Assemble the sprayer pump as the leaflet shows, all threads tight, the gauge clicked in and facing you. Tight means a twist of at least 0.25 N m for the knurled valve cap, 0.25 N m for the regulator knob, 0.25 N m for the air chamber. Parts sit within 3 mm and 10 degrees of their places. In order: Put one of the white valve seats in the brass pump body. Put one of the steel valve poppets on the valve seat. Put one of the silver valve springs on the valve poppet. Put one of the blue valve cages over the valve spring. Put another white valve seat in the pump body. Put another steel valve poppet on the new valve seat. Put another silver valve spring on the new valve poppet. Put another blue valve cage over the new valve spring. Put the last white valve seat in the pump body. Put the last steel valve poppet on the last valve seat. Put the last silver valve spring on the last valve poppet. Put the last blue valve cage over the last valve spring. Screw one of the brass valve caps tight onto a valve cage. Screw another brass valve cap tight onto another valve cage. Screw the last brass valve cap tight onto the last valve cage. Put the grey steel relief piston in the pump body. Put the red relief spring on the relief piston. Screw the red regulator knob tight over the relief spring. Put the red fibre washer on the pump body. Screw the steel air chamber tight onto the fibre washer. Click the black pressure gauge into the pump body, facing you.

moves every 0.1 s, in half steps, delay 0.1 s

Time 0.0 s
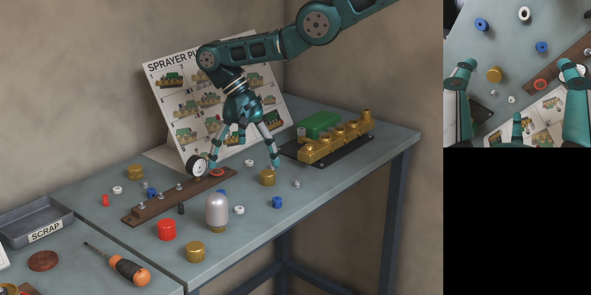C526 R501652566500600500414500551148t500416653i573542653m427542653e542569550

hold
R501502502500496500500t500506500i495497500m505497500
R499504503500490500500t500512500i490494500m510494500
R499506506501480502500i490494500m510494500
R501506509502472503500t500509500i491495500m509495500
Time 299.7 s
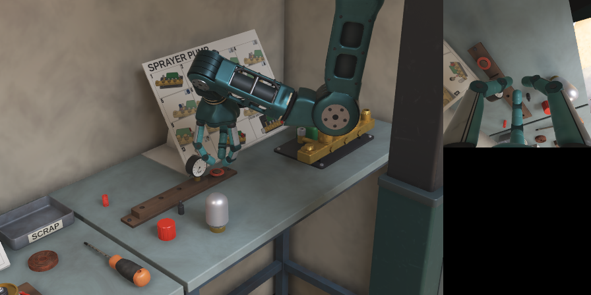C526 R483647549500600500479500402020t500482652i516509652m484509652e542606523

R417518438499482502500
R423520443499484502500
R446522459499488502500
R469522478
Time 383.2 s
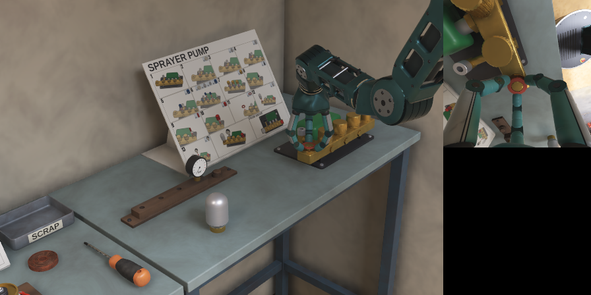C526 R543656586500600500489500401031t500477652i521512652m479512652e573597511

Rm510493495
Rm510493495
Rt500509496m510493495
Rm510493495
Rt500505498i495497498m505496498
Rt500500501i499500500m501500500
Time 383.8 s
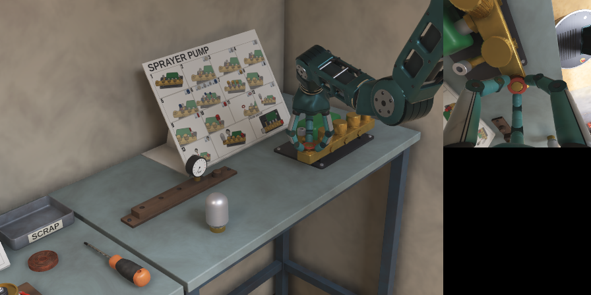C526 R543656586500600500489500401031t500477652i521512652m479512652e573597510

Rt500499500i501500500m499500500
Rt500498500i501501500m499501500
Rt500498499i502501499m498501499
Rt500497500i502501500m498501500
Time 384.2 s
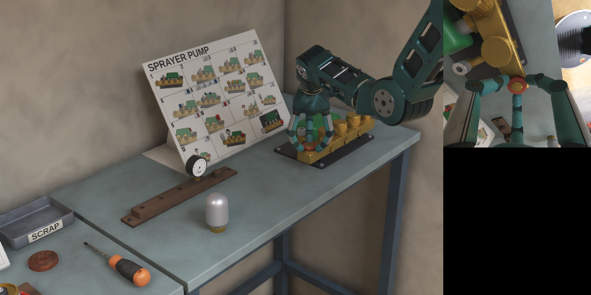C526 R543656586500600500489500401035t500474653i522513653m478513652e573597510

Rt500496500i504502500m496502500
hold
hold
Rt500499500
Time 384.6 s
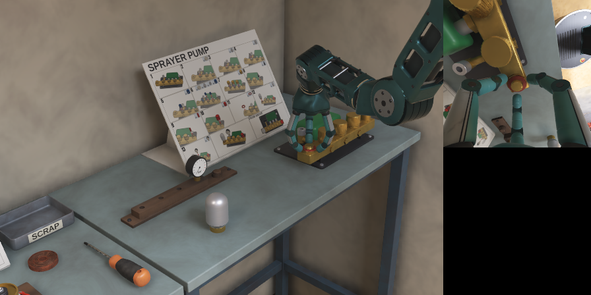C526 R543656586500600500489500401042t500470653i526515653m474515652e573597510

R498490499
R495474496
R489466486t500494500i505503500m496503501
R474468471t500490500i508505500m492505501
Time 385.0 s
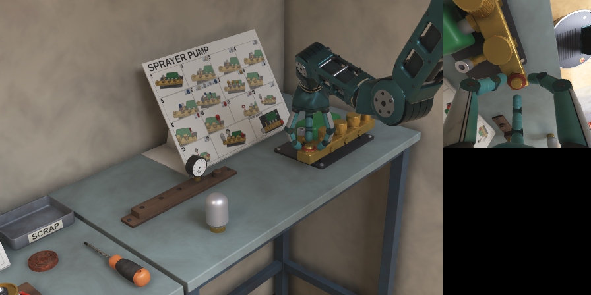C526 R543652585500600500489500401044t500470653i526515653m474515652e573598510

R460472454
R445478437m495503500
R437486425
R434488423
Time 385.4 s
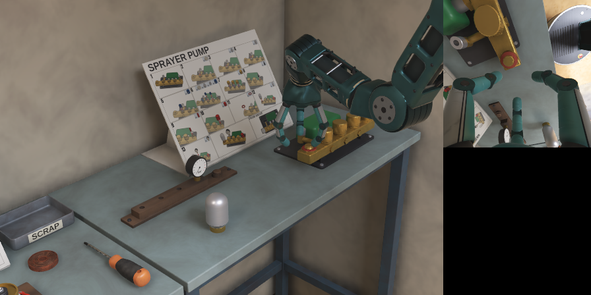C526 R533646574500600501489501401062t500460653i534520653m466520653e570599503

R431490423498498499500
R431490423
R432490422
R432490422499498502500
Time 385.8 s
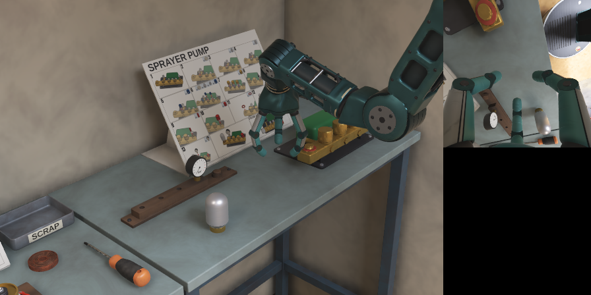C526 R518644557501600500489501401063t500460653i534520653m466520653e565600497

R429490422
R432490422
R432490422498498499500
R431490423
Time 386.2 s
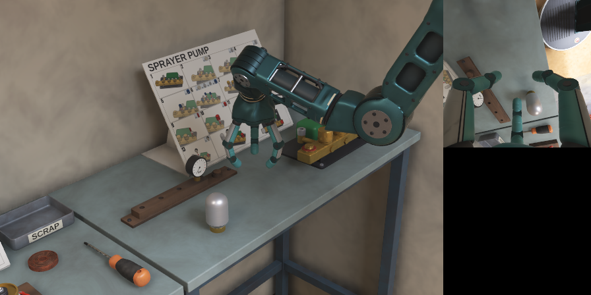C526 R503642540500600501490501400063t500460653i534520653m466520653e558598493

R432492425
R436494427
R448500440
R467510461499498502500
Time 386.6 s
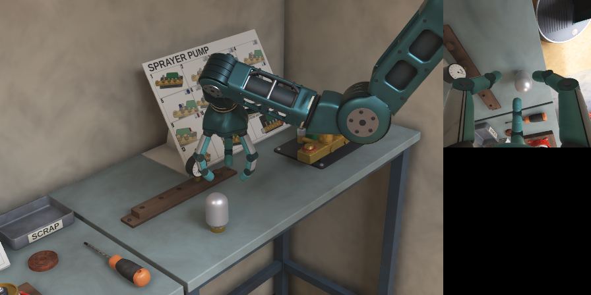C526 R488640523501600500491501400063t500460653i534520653m466520653e548594488

R482512481
hold
hold
hold
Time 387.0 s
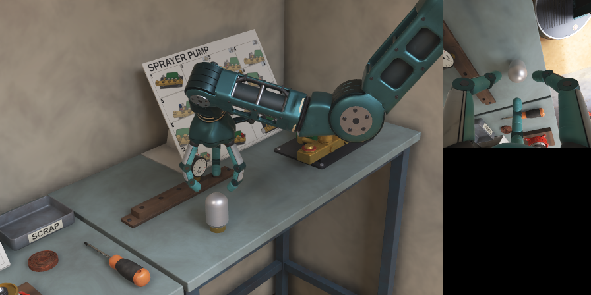C526 R485642520500600500492500400063t500460653i534520653m466520653e547593487

hold
R501514498
R501532498
R501550498
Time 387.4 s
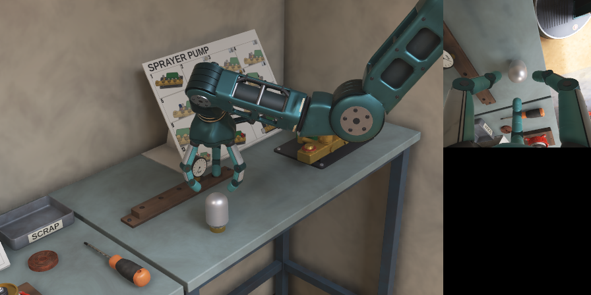C526 R485644519500600500492500400063t500460653i534520653m466520653e548593487

R501560498
R501554498
R500540500t500503500i497498500m503498500
R498524499t500505500i495497500m505497500
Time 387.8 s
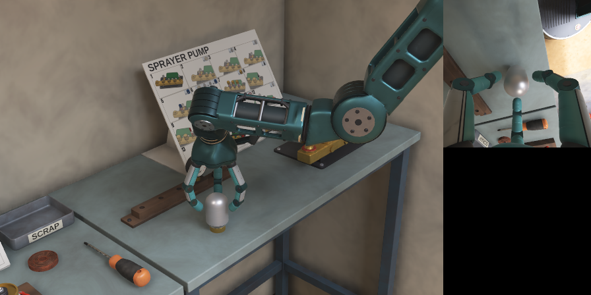C526 R485656519500600500492500400063t500460653i534520653m466520653e548594487

R500514500t500505500
Rt500505500i495497500m505497500
Rt500505500i495497500m505497500
Rt500505500i495497500m505497500
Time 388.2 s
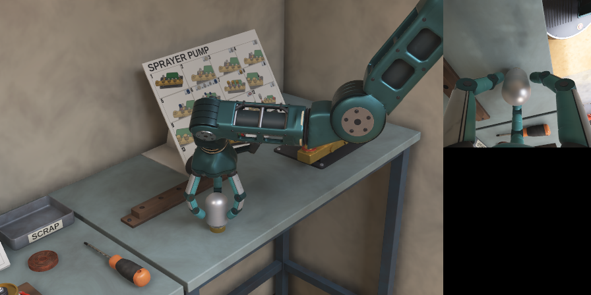C526 R485659519500600500492500400050t500466653i529517653m471517653e548594487

Rt500505500i495497500m505497500
Rt500501500i498499500m505497500
Rt500504499i495497498m505497498
Rt500509497i488493495m511494495
Rt500515494i482489491m517490491
Rt500515494i481489491m518490491
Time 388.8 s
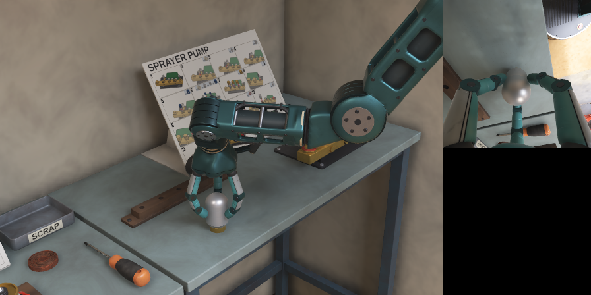C526 R485659519500600500492500400041t500470652i525514652m476514652e548594487

hold
R500496500
R502484501
R503470505
R515462520500498500500
